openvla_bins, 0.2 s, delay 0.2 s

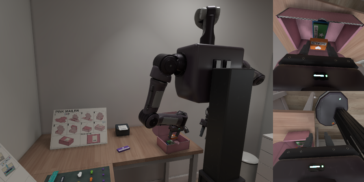R 504 340 1043, -34 94 1, 37 14 -92, 40. L 291 359 1105, -16 86 49, -93 4 -36, 56. Base. Camera 602, 2 -99 -15

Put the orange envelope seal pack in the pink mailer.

128 128 128 128 128 128 92 128 134 129 128 128 128 126 128 128 128
